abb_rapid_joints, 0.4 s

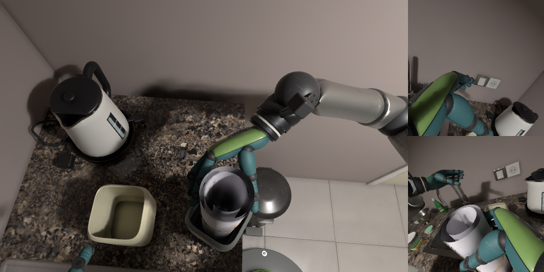R joints 62 37 -48 112 109 -61 42, 408 26 1192, -62 62 -48, 71 70 -2, 88, tips 15 -5 125, 21 100 126, 4 95 126, -13 93 122, -28 93 108. L joints 73 72 -46 143 39 -94 134, 490 281 1271, 78 -37 -50, -49 -87 -13, 96, tips 15 12 123, 21 -106 124, 4 -106 125, -13 -107 122, -28 -104 102. Camera 358 113 1667, 32 -26 -91, -63 -78 1
T_ROB_R: MoveAbsJ [61.8,36.8,-48.0,112.1,108.9,-60.6,41.8], vmax, fine, tool0;
T_ROB_R: g_MoveTo 87.5;
T_ROB_R: Set_thumb [15.2,-5.5,124.9];
T_ROB_R: Set_index [21.2,99.5,126.2];
T_ROB_R: Set_middle [4.2,94.6,125.7];
T_ROB_R: Set_ring [-12.6,93.3,122.0];
T_ROB_R: Set_little [-27.7,93.1,107.7];
T_ROB_L: MoveAbsJ [73.4,71.6,-45.6,142.5,39.3,-93.9,133.7], vmax, fine, tool0;
T_ROB_L: g_MoveTo 96.0;
T_ROB_L: Set_thumb [15.0,12.0,123.1];
T_ROB_L: Set_index [21.1,-105.6,124.2];
T_ROB_L: Set_middle [4.0,-106.2,125.3];
T_ROB_L: Set_ring [-12.6,-106.9,121.5];
T_ROB_L: Set_little [-28.2,-104.4,102.2];

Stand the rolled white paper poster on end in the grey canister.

T_ROB_R: MoveAbsJ [61.6,36.8,-48.2,112.0,108.7,-60.7,41.7], vmax, fine, tool0;
T_ROB_R: g_MoveTo 88.7;
T_ROB_R: Set_thumb [16.1,-6.5,125.0];
T_ROB_R: Set_index [21.1,101.0,125.8];
T_ROB_R: Set_middle [4.3,96.4,125.9];
T_ROB_R: Set_ring [-12.5,95.1,122.2];
T_ROB_R: Set_little [-27.7,94.6,107.2];
